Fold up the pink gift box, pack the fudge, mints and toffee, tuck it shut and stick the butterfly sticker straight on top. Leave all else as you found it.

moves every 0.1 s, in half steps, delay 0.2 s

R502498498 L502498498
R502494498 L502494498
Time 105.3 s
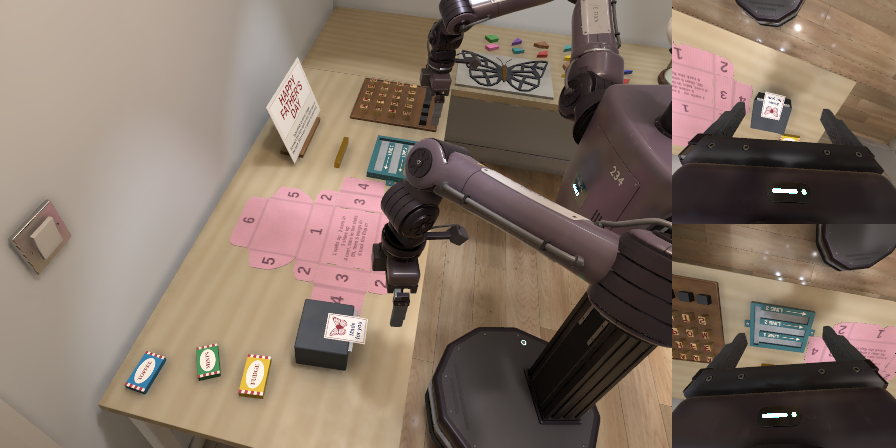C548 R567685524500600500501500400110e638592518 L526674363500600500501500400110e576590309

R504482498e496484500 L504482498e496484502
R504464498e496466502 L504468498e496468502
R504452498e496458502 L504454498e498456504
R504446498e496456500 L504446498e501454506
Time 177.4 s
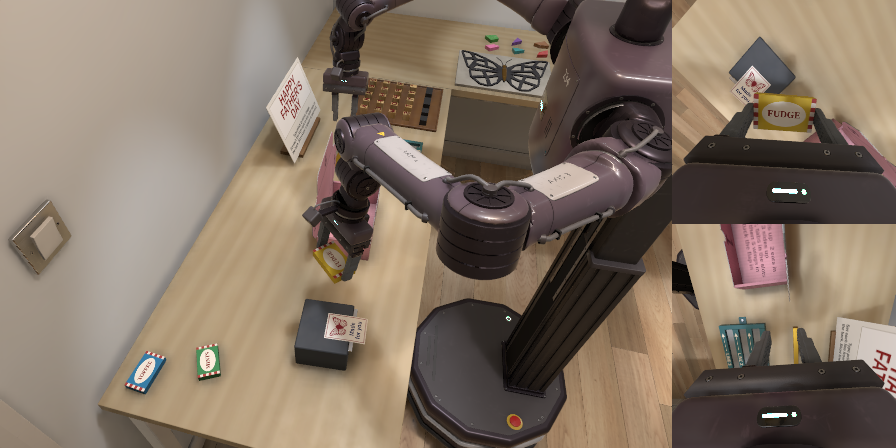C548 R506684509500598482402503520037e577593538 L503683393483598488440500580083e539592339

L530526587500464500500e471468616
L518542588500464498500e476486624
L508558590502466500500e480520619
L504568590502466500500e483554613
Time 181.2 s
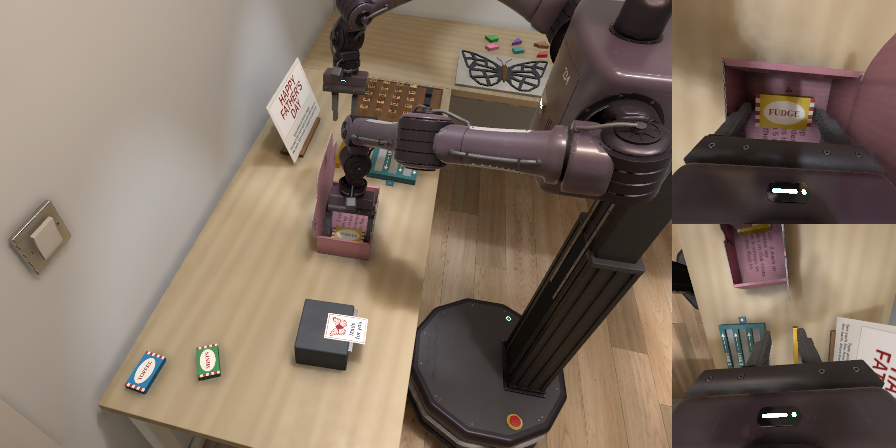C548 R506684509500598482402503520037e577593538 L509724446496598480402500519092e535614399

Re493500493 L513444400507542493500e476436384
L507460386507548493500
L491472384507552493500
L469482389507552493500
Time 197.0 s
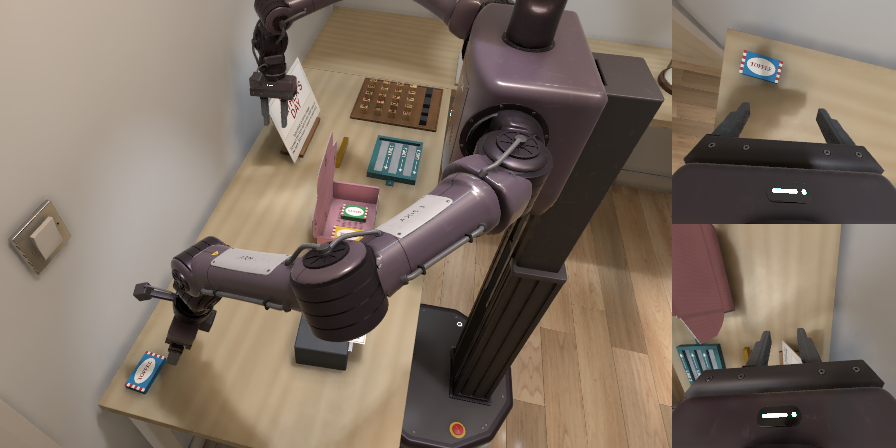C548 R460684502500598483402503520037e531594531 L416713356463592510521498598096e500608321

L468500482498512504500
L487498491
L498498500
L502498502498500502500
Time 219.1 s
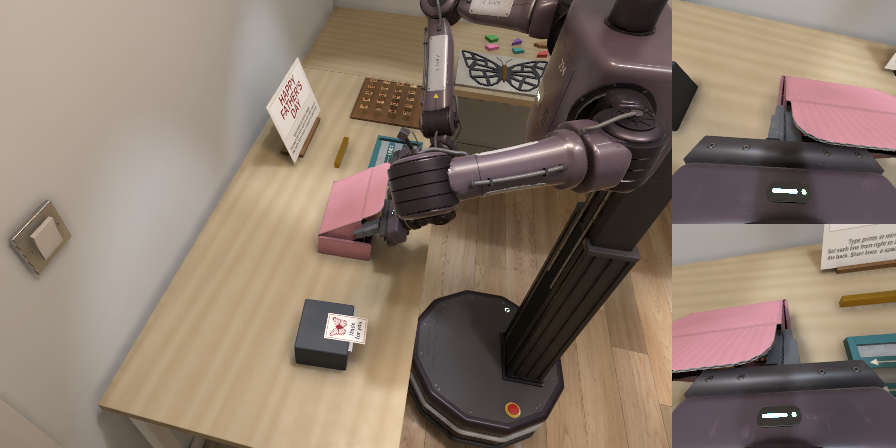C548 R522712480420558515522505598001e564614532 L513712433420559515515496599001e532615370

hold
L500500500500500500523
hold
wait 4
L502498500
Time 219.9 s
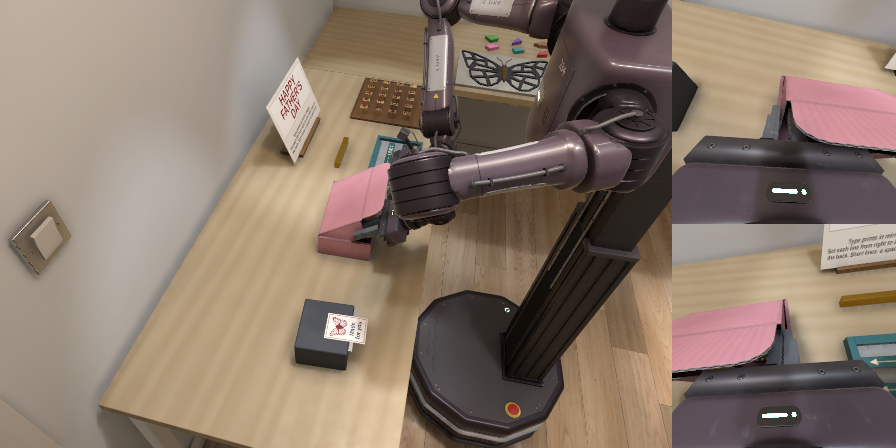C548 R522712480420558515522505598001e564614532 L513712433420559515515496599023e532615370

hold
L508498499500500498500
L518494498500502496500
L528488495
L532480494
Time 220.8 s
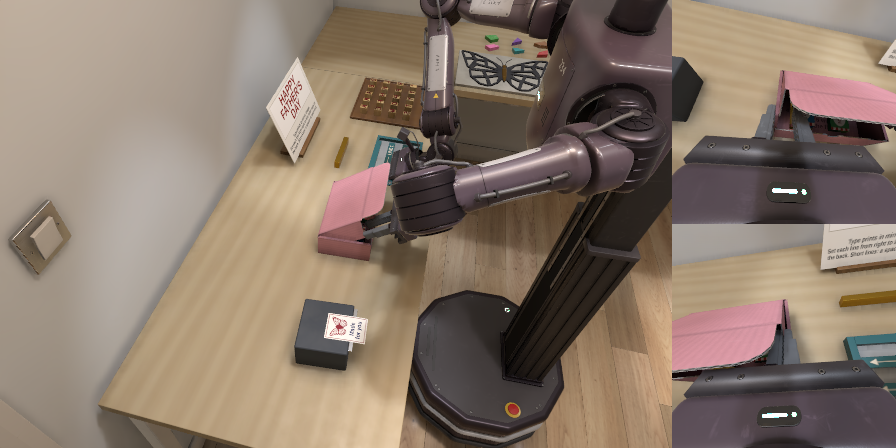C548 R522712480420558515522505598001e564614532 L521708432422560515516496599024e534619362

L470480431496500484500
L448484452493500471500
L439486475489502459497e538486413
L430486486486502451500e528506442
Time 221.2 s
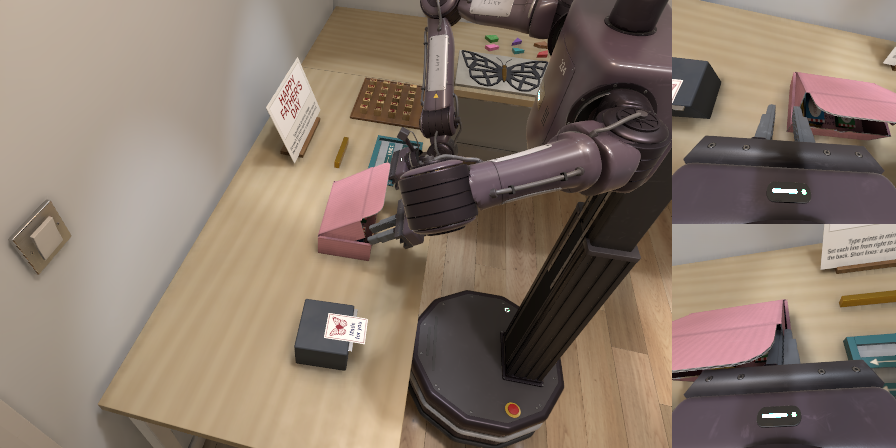C548 R522712480420558515522505598001e564614532 L518703421427567514516496599024e537603353

L429486496489502453500
L429490516489502461500
L430498536493502471510
L428506555496500484509
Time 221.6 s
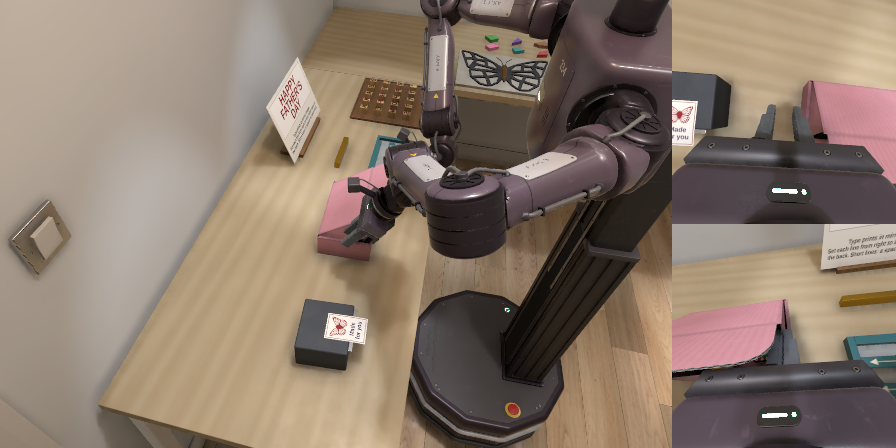C548 R522712480420558515522505597001e564614532 L503700419454589508517499599023e539602349

L432516570499500492522
L445524583499500494500
L466532589497500490537
L489540594496500482500
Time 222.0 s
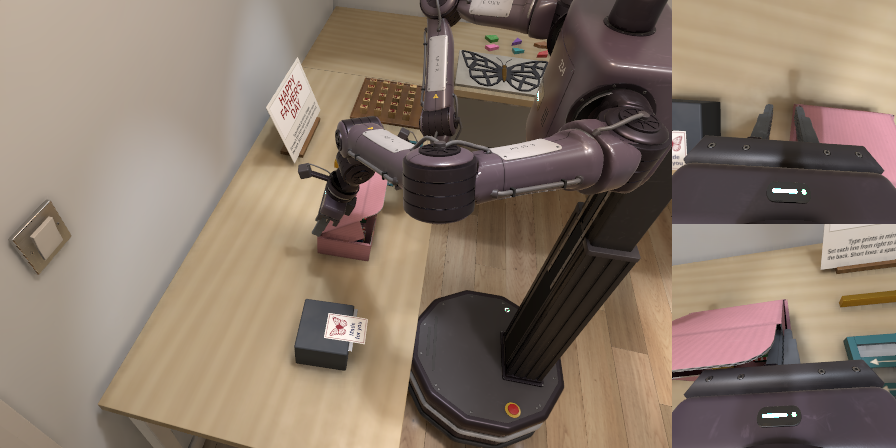C548 R522712480420558515522505598001e564615532 L487703432466594506517500599030e532605367

L507546596495500478540
L517550593497500476540
L523556578498500480540e527544628
L525570545499500492536e528544585
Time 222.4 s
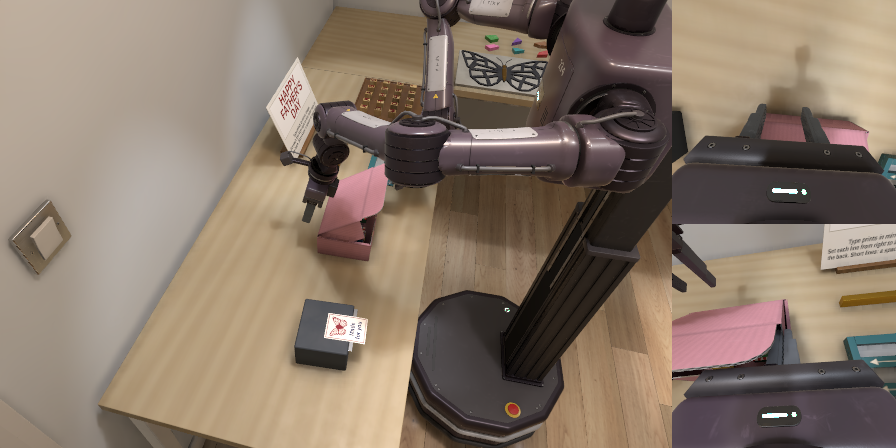C548 R522712480420558515522505598001e564615532 L485712453480598503517500598064e532615395

L520574520500500504500e521548542
L512564501503500510500
L507542495503500512500
L502518496
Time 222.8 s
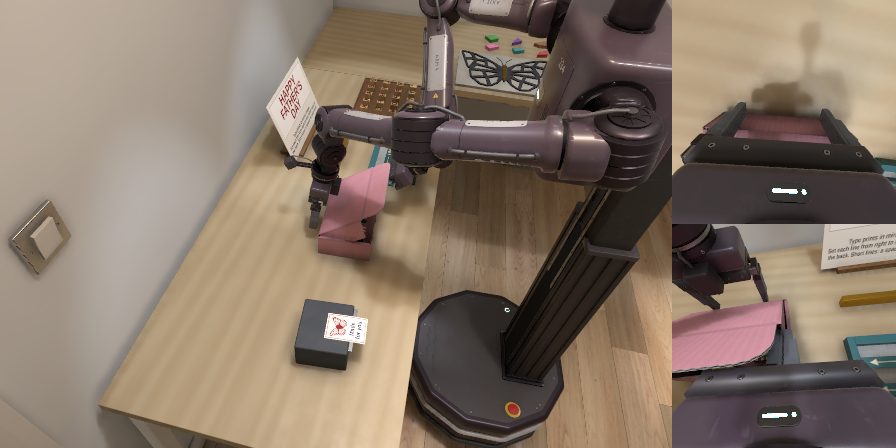C548 R523712480420558515521505598001e564614532 L490728462485599502518500598107e537623406

R500506502
hold
hold
R500500500500500500500
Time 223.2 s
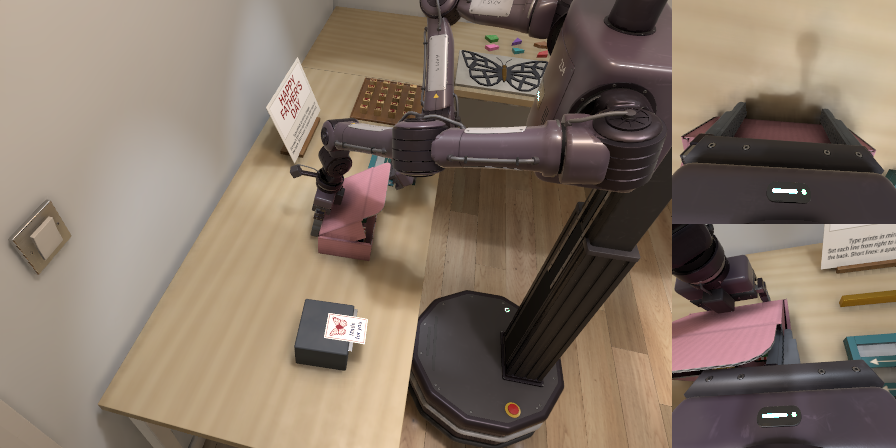C548 R523712480420558514521505598001e564614532 L490731462482598503518500598107e537624405

hold
L504502498
hold
hold
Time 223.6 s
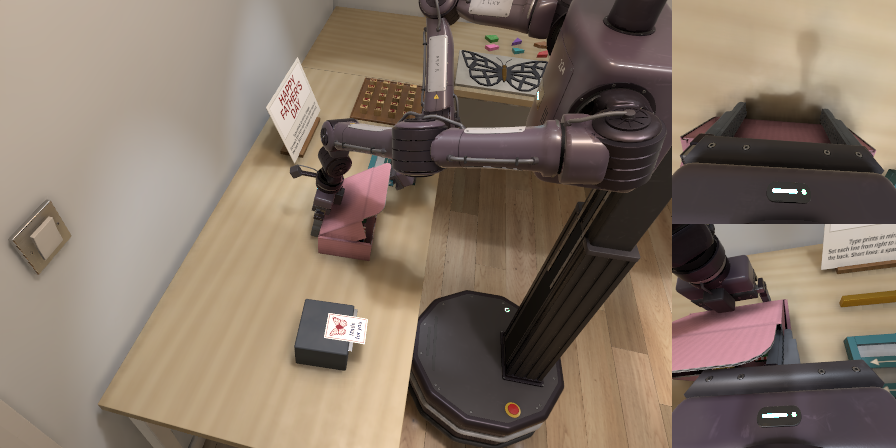C548 R523712480420558514521505598001e564613531 L490731462482598503518500598107e537624405

R502498498500500500500
hold
hold
hold
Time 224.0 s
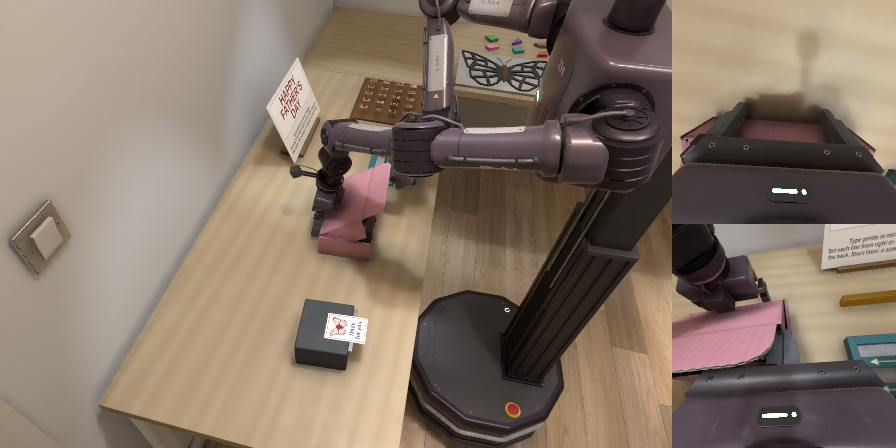C548 R523712480420558514521505598001e564613531 L490731462482598503518500598107e537624405

R500498500500500500523
hold
hold
hold
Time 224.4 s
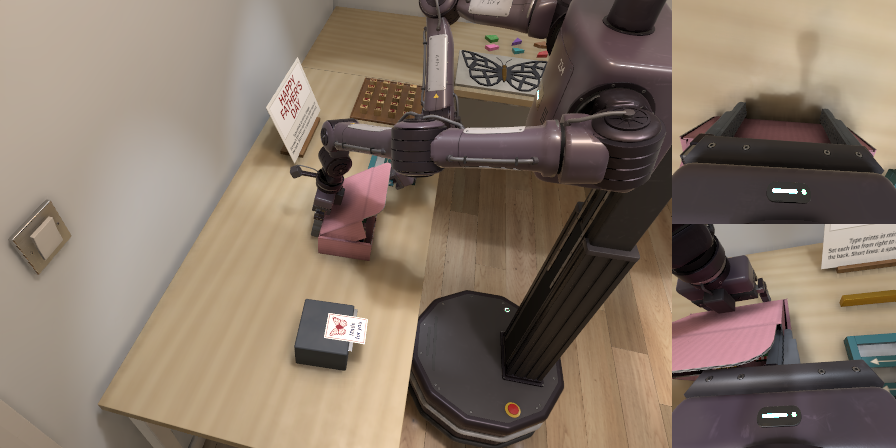C548 R523712480420558514521506598001e564613531 L490731462482598503518500598107e537624405

R502500498
hold
R506498497502500498500
R516492498501500494500
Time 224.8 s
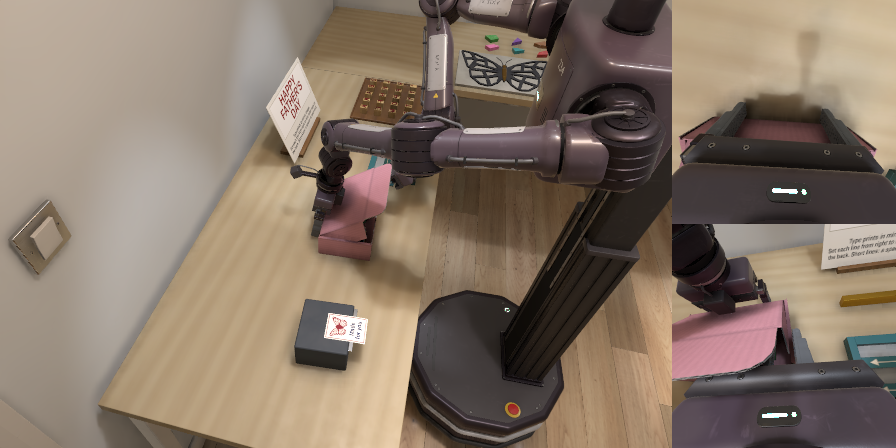C548 R523712480420558514521506598024e564613531 L490732462482598503518500598107e537624405

R524486499
R530480495
R533476492
R535474492
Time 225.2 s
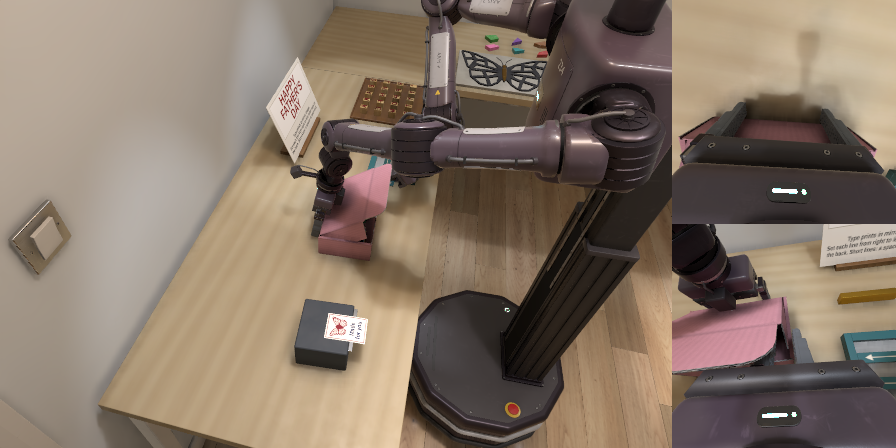C548 R526710480422560514521504598024e567615536 L490732462482598503518500598107e536624405

R539470491500500500492
R549462490
R553458486500500500486
R544460477496498496500
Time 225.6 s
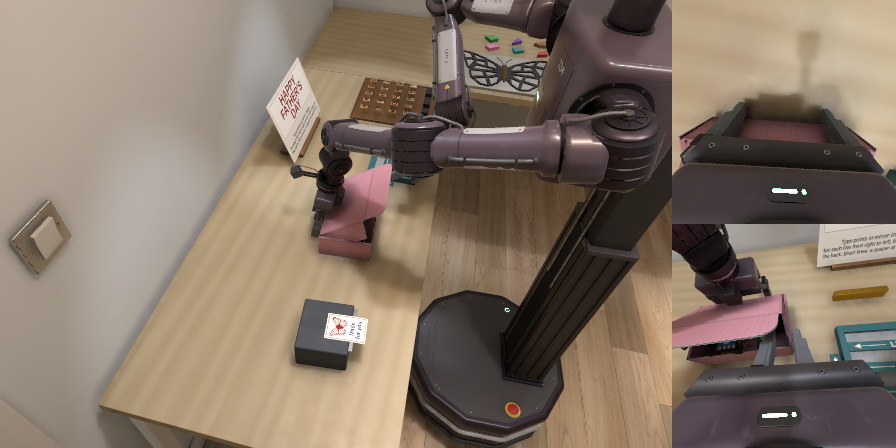C548 R534704478422561514521505598024e573619542 L490732462482598503518500598107e537625405

R524462467489494493500
R503466453482488486500
R490470447478484484491
R489476459482486488500
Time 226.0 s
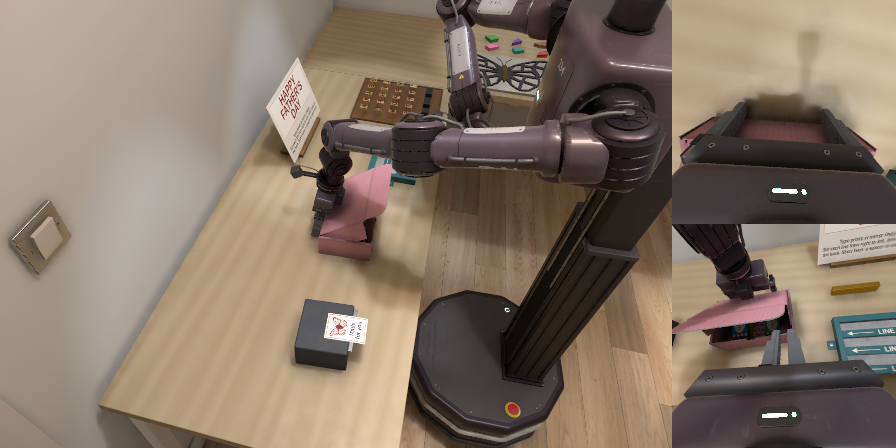C548 R542695472424565508518509598009e584627550 L490732462482598503518500598107e537625405

R490480465487490489500e575588503
R491484473489492491500e567586488
R492484479489494495500e546562481
R494488485494496497500e524542483
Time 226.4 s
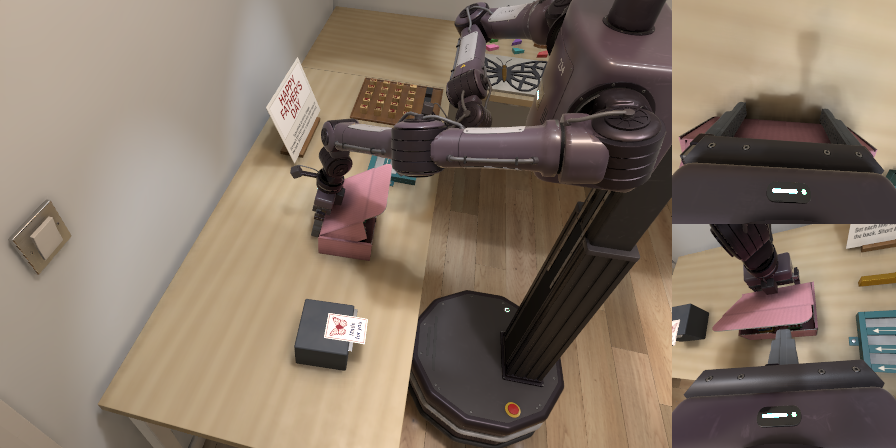C548 R539691464431572493511520597000e600644551 L490732462482598503518500598107e537625405

Re509520489
hold
hold
hold
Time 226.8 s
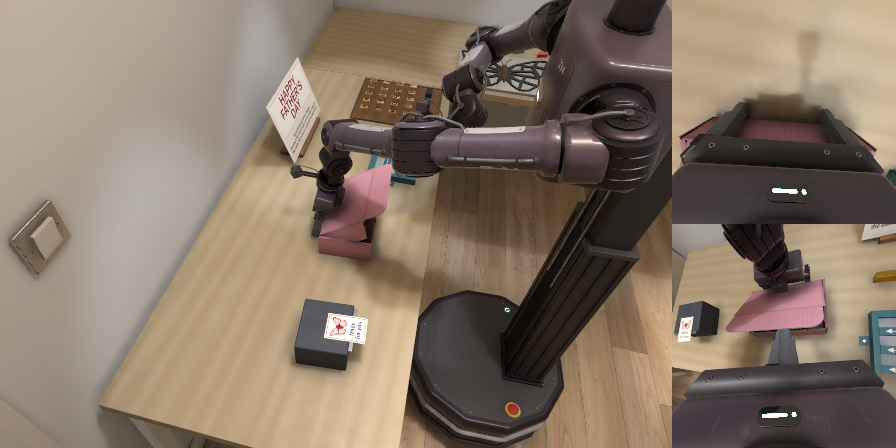C548 R538689462433573488509524597000e604649549 L490732462482598503517500598107e537625405

hold
hold
R500500496
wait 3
R490510499
R480520502 L504500498500502502500
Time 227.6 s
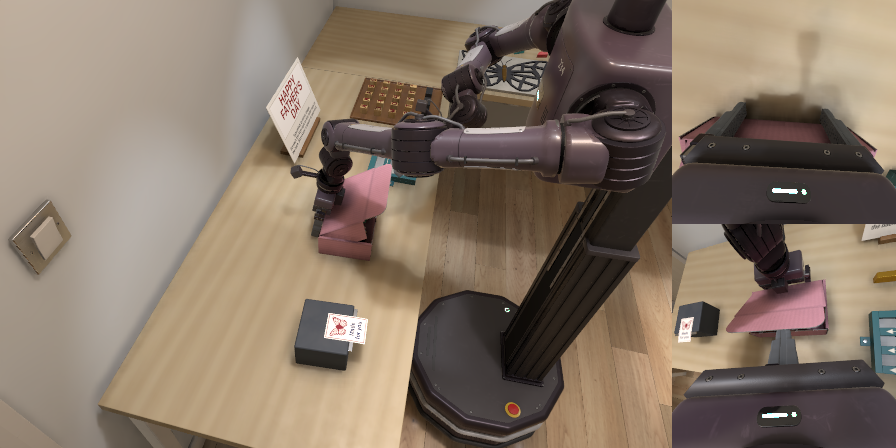C548 R538689462433573488509524597000e603649549 L490732462482598503518500598107e537625405

R482514504
R492502499
R498504498
R504510496
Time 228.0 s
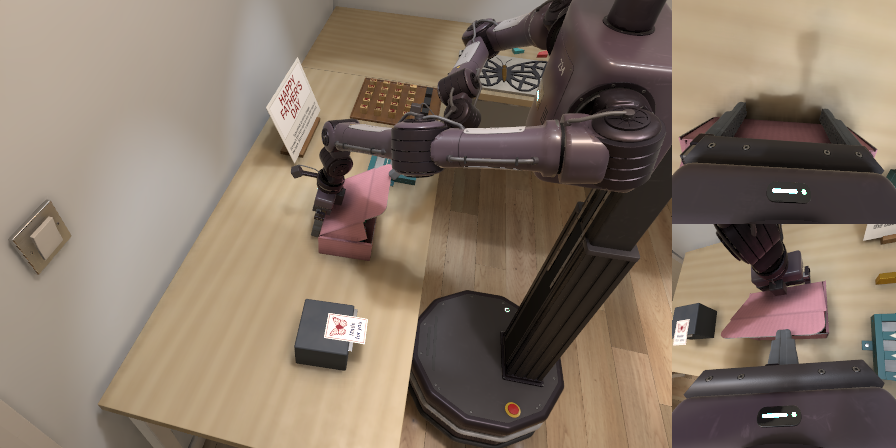C548 R535692462433573488509524597000e601646550 L490732462481598503518500598107e536625405

R505514495
R507518495
R506520497
R506524497 L504500498
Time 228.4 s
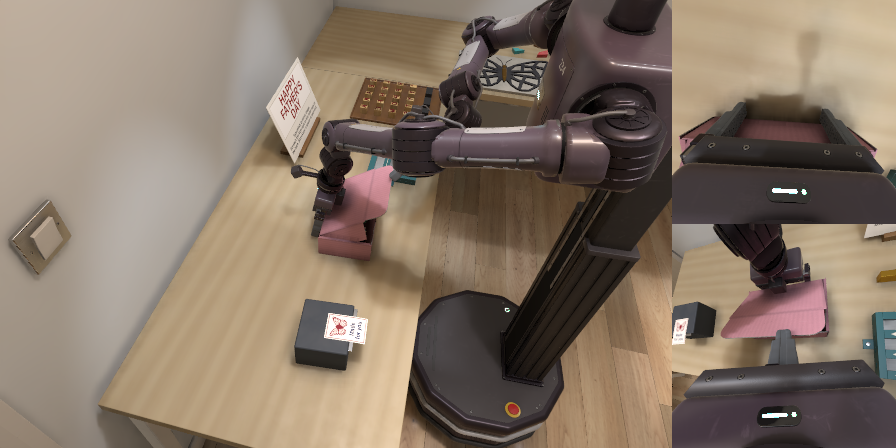C548 R536694462433573488509524597000e599643552 L490732462481598503518500598107e536625405

R504528498
R500532498
R494536501
R488538501
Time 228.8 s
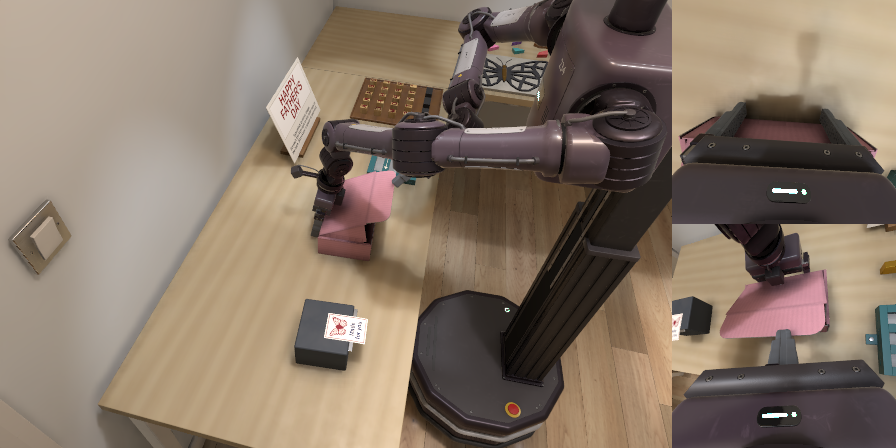C548 R538700462433574488509524597000e596638553 L490732462481598503518500598107e536625405

R484536502
R484530500500500500500
R482522498497500492500 L504500500500502502500
R480516500496498484500 L504498500501502506500
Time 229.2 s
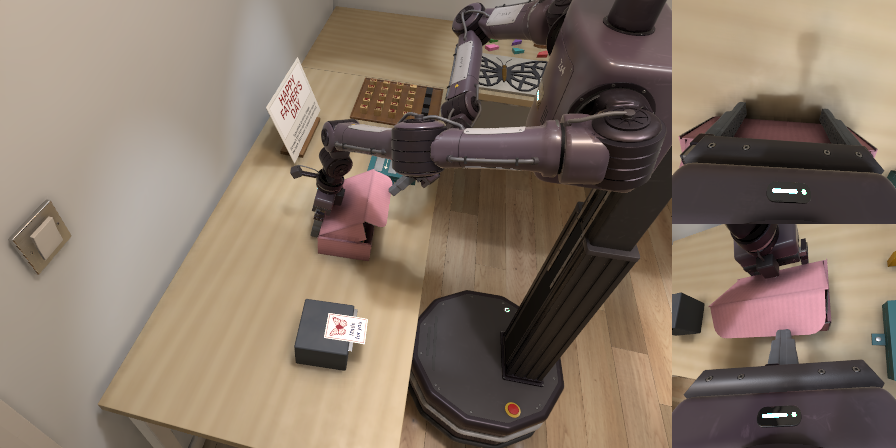C548 R536707462433574488509524597000e592637551 L490732462481598503518500598107e536624405

R478512505498498486500 L504498500503500508500
R474506505 L502500500503500506500
R476504503 L502500498501502508500
R482504502 L500500498501502510500
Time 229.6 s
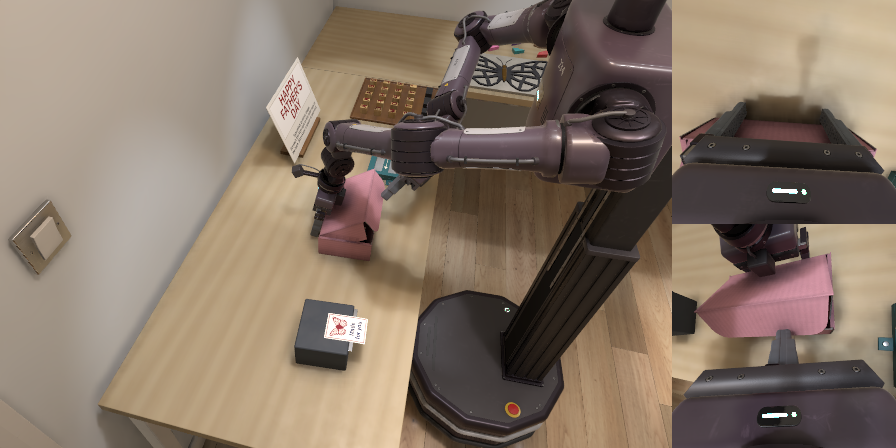C548 R531711463440579486510525596000e594642550 L490731462478597504518500598107e536624403

R492508501 L498500498504500514500
R502514498 L496498498504500520500
R506516497 L496498498504500520500
R506516497 L496498498502502520500
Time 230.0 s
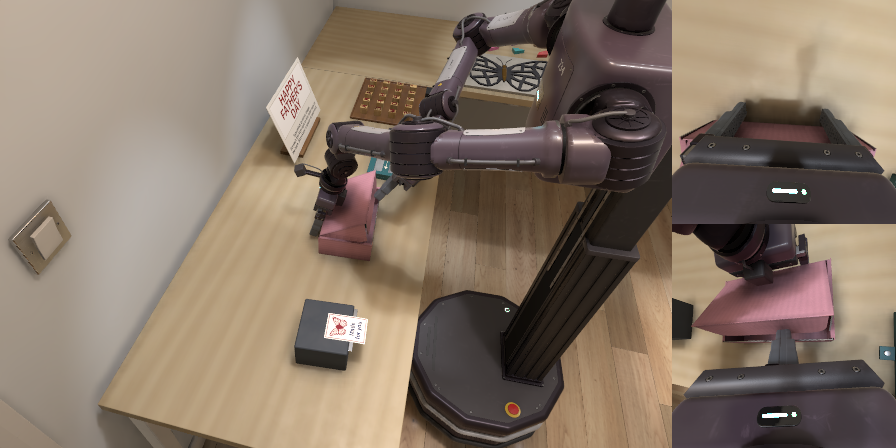C548 R528713463440579486510524596000e594642549 L488731462469595506518500598107e535623401

R506516497 L496496498502502518500
R506514497 L498496498504500516500
R508508497 L498496498504500516500
R510498497 L496496498502502518500
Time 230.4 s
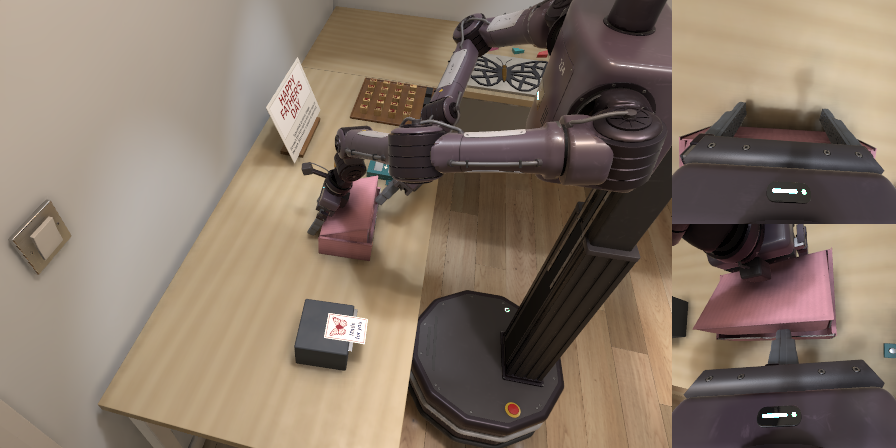C548 R530717463440579486510525596000e594642549 L487730463458590508518500598107e534623398

R512480497 L498496498502502516500
R514466496 L500498498503500512500
R512474497 L500500498
hold
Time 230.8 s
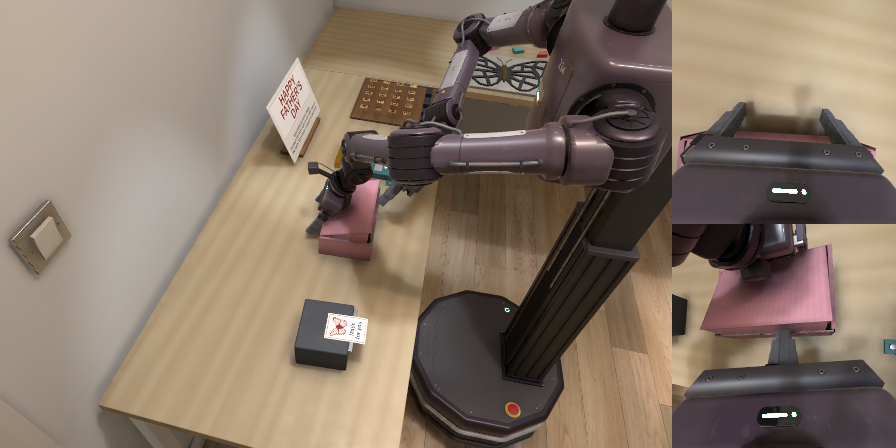C548 R531714463440579486510525596000e595642550 L486729463450586509518500598107e534623397

hold
hold
hold
R495474505490496497500 L502490496495500478500
R485452512481492494500 L503472494491498457463
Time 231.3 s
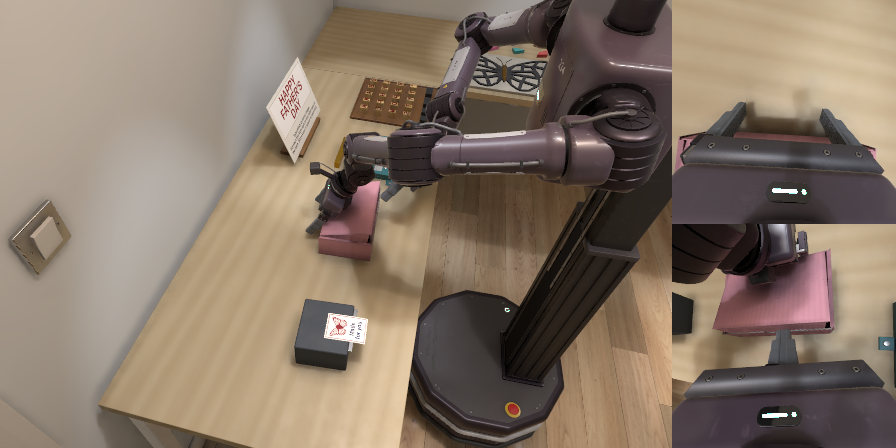C548 R532712463440579486510524596000e595642550 L486729463449585510518500598107e534623397

R470470516483492492500 L504436496493498459500
R459502511489494489500 L511414491498496468460
R470526503494496487500 L520426465510486485500
R490538497497496488500 L533452438522476499460e484470383
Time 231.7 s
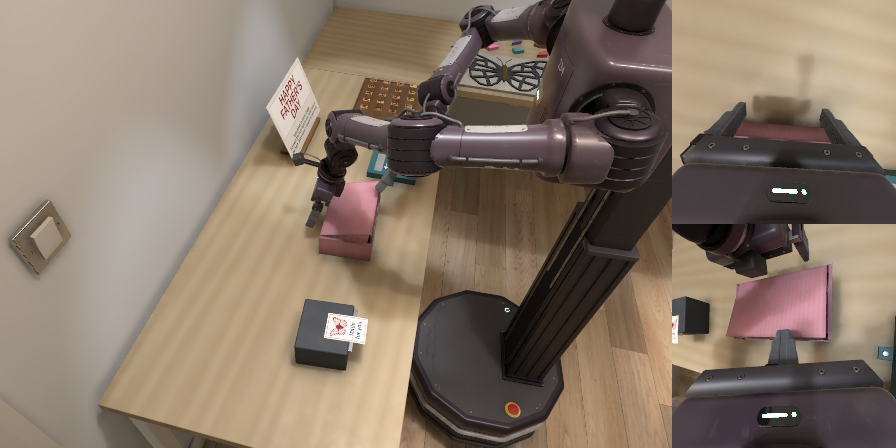C548 R526707466446580474507535593000e597638553 L487717462475597505516499599096e533616398

R501536494499498492500 L541474417529468511471
R504530498499500494500 L548488410534462516481
R502524500 L554498407536460518500
R500518500 L553498403539458520496
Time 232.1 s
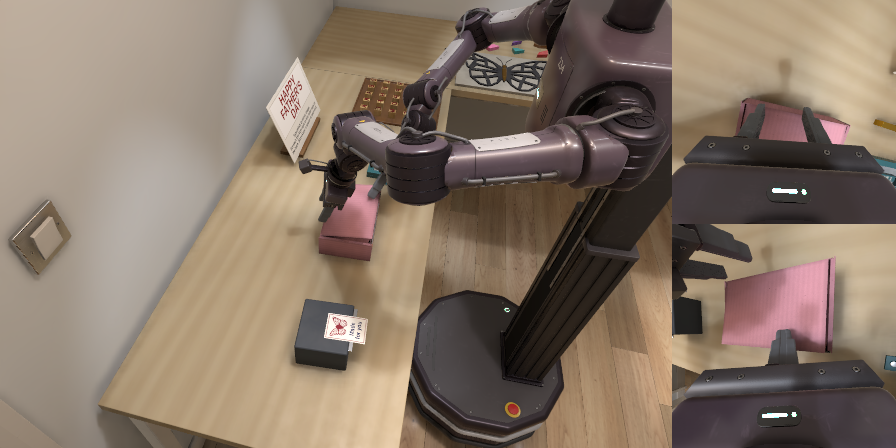C548 R524715466453583471508537593000e595639551 L495710445467593518494479598048e532613367

R500510500 L553498401539458520500
L553498401539458520496
R500482502500504498500 L547498404536462518500e605526385
R496458502499508494500 L542498409532464518500e610532405
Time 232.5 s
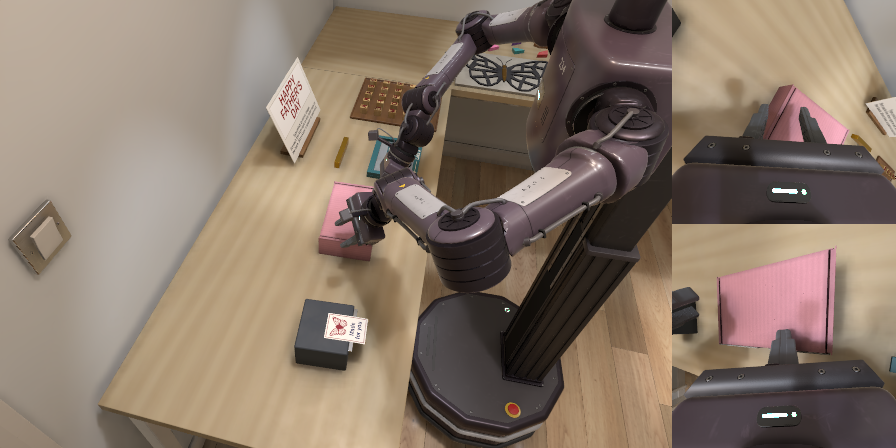C548 R524717466453583471508537593000e595640551 L507710424446579530470449581040e549617334

R490454503495514491500 L538500407532464518496e603530430
R484472504492526485500 L534500397532462518500e589520449
R481490506490536479510 L531500390533462520496
R474494505487542477506 L531498382535460522500
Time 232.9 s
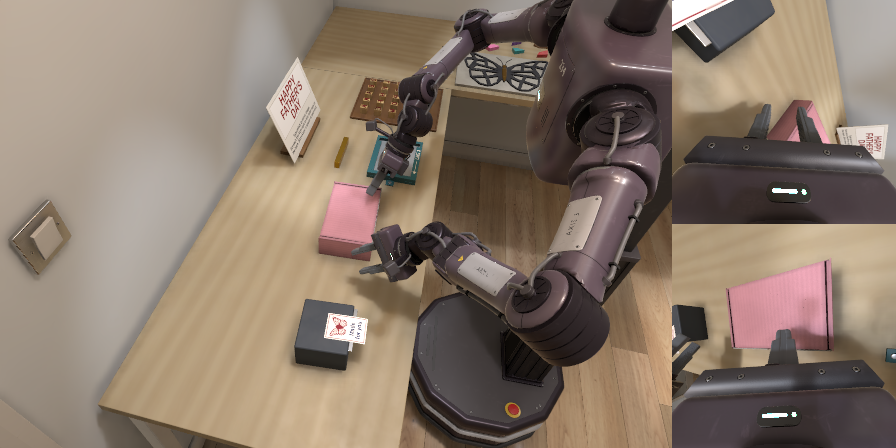C548 R522710466456586474522539590000e592639550 L516709403429564530458427554036e572622317

R475498507487544475507 L532500375537458524496
R477498507487544473500 L536502373537456524500
R476498505487544473500 L533500387535462520500e526522497
R476498505487544475500 L521500435520478514500e518518498
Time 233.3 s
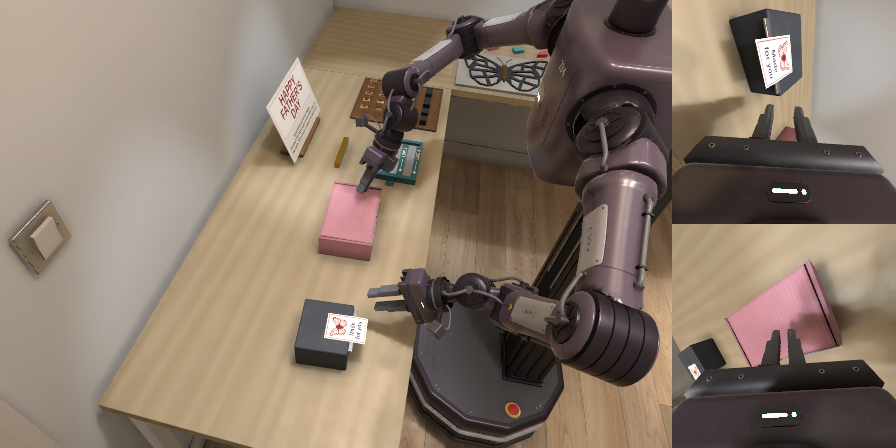C548 R516709467465591478557539572004e585641543 L522709375412544519459411517028e581624314

R477498507487544475506
R475496507487544475500
R474496505487544475503e468490469 L500498504
R478496505487544475500e465476476
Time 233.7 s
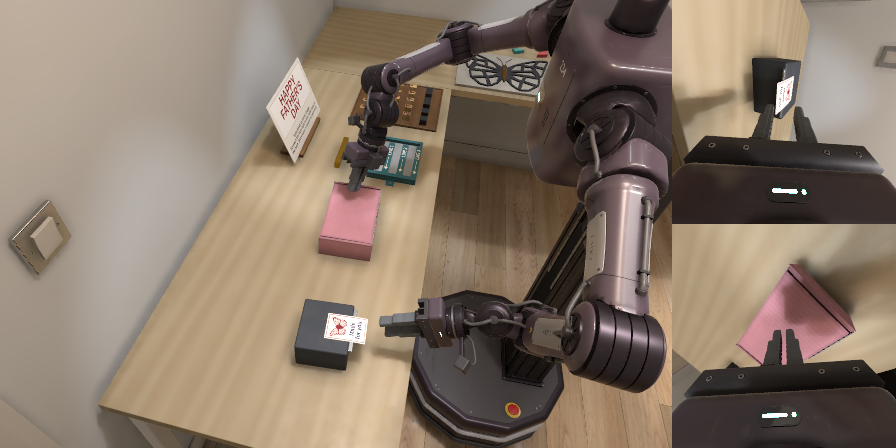C548 R510709468476595479584531544006e579642536 L525709367408537513463407505028e583626313

R478496505487544475500e463468478
R476496505487544475500e463466478 L504500502
R476494503487542475500e467468478
R478494503488538479500e473480475
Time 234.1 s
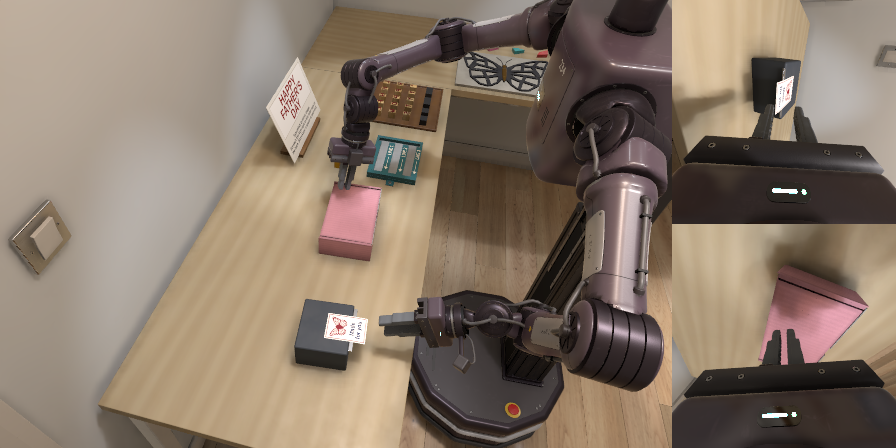C548 R505708469487596475598516510008e571636532 L525709367408537513463407506028e583626313

R482496504490530483505
R490496503492522487500
R496498502495514493500
R498498500498506496500
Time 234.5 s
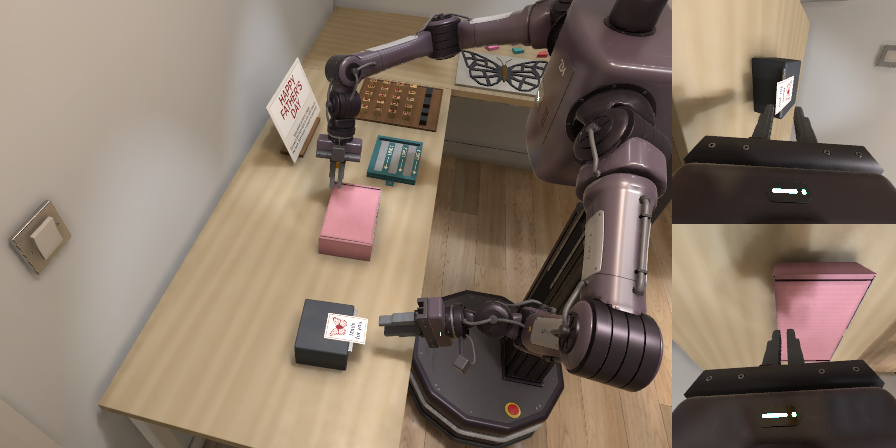C548 R500708469494595470599501486008e567633527 L525709367408537513463407506028e583626313

R500498502500502500505
R502498502500500502497
R504498502500500500500
hold
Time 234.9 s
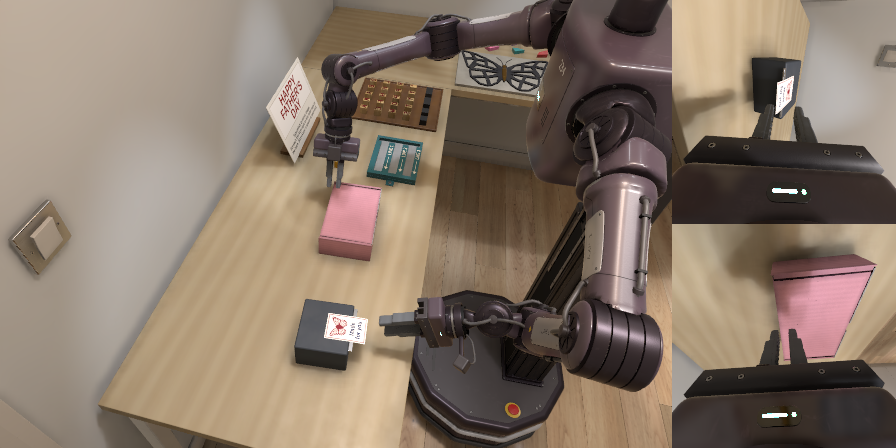C548 R500708469495595470599500483013e567633527 L525709367408537513463407506028e583626313

hold
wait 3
R502498504 L500498502
R503498506
hold
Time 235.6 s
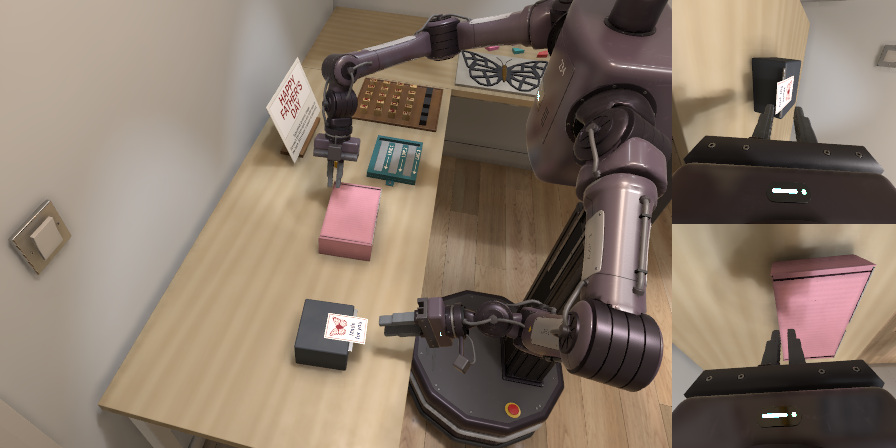C548 R500708469495595470599500483010e567633527 L525709367408537513463407506028e583626313

hold
L498502502
L476516503500502500500
L452530506500504500496
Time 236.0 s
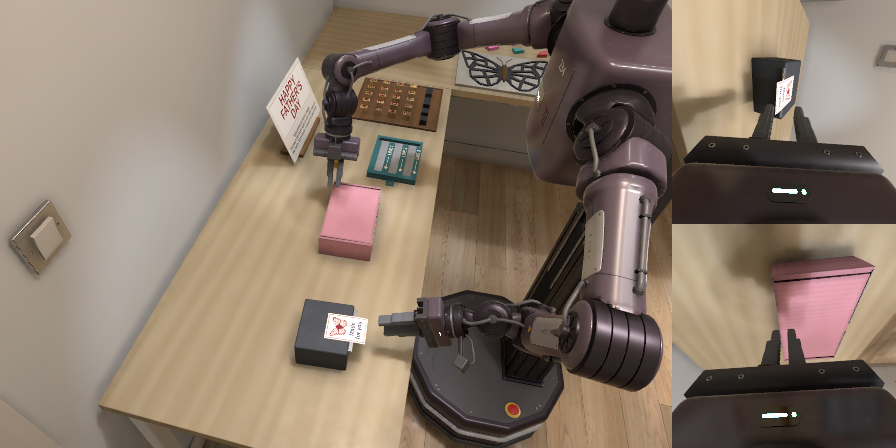C548 R500707470495595470599500483010e567633527 L524710367408537514463407506028e583626314

L448526506
L459512507
L478504505
hold
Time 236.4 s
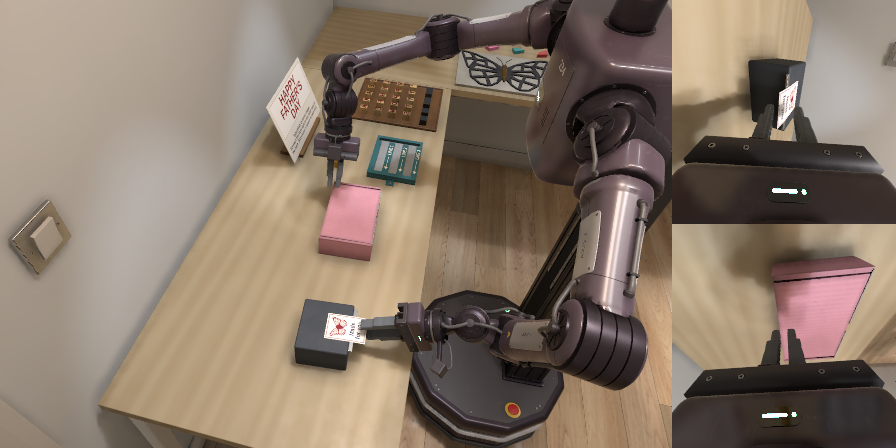C548 R500708470495595470599500483010e567633527 L514715368408537515463407506028e580629315

hold
L504498502500500500476
hold
L502498502
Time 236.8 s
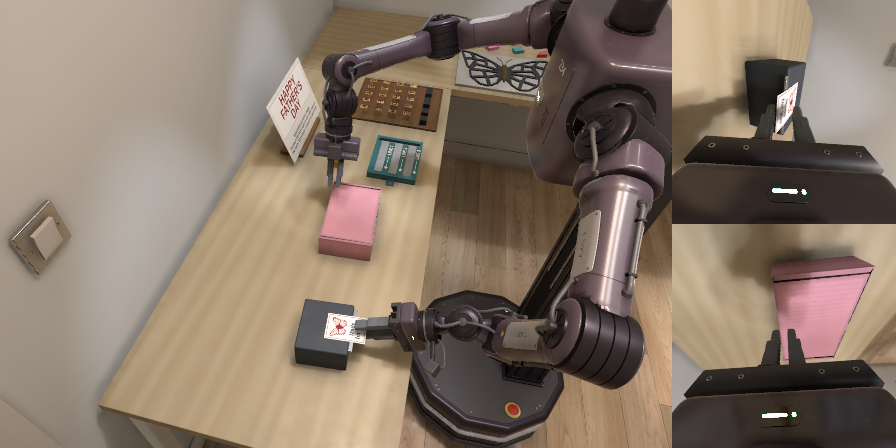C548 R500707470495595470599500483010e567633527 L513715368408537515463407506010e580629316

hold
hold
hold
L504492502
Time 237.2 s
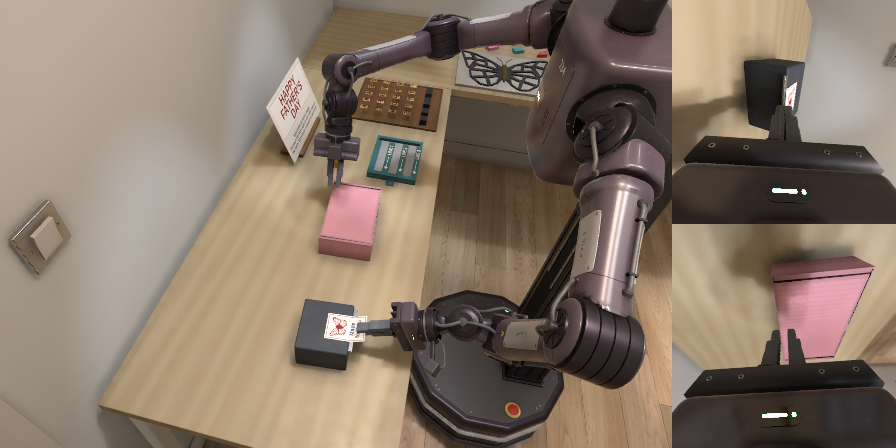C548 R500708470495595470599500483010e567633527 L513715368408537515463407506000e580629316

L506478501
L512456501
R504498502 L518436502
L524424513
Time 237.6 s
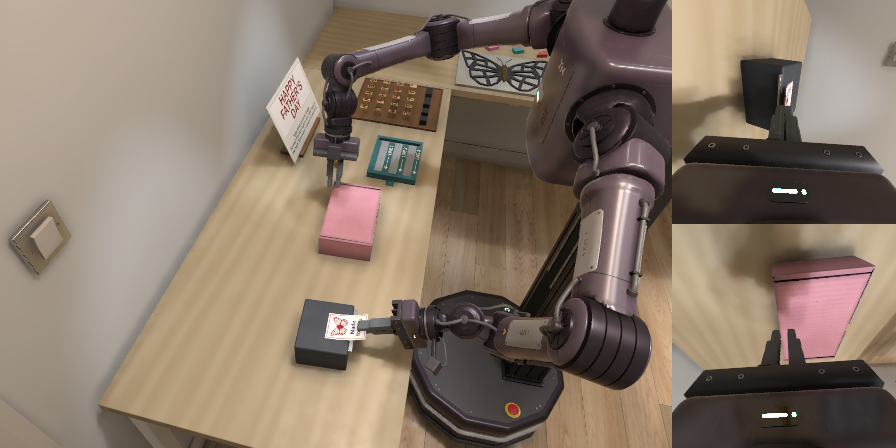C548 R500708470495595470599500483010e567633527 L514710368409538515463407506000e582625314

L522426532
L511456573
L501490613
L497504629e434606558
